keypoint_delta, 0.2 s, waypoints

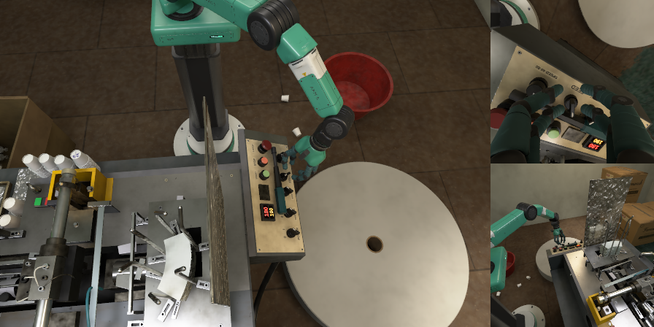R 166 956 419, -35 93 -14, 63 12 -77, 25, tips 18 -21 147, 18 21 146, -18 21 146, -18 -21 147. Camera 1832, 1 91 42, 100 -1 0

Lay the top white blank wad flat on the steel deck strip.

R509474500496499507506501495t500495500i500505500m500505500r500495500
